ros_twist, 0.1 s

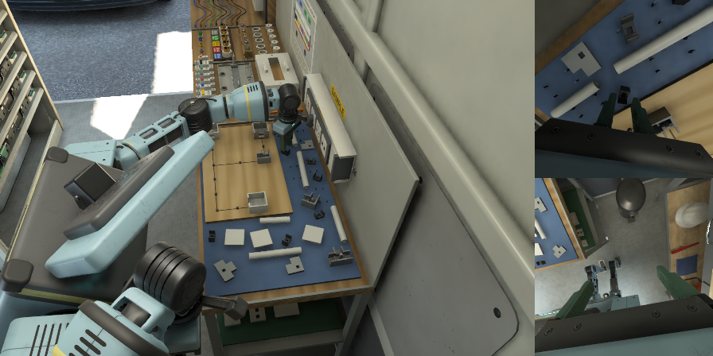R 330 -278 339, 0 0 -100, 0 -100 0, 110. L 638 513 52, 0 1 -100, -71 -70 0, 27. Base. Camera 417 -559 1009, 10 69 -72, 99 -13 1

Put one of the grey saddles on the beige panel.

right_twist: {linear: {x: 0.000, y: 0.000, z: 0.000}, angular: {x: 0.00, y: 0.00, z: 0.00}}
right_gripper: {position: 0.110}
left_twist: {linear: {x: 0.000, y: 0.000, z: -0.021}, angular: {x: 0.00, y: 0.00, z: 0.00}}
left_gripper: {position: 0.027}
cmd_vel: {linear: {x: 0.000, y: 0.000}, angular: {z: 0.00}}
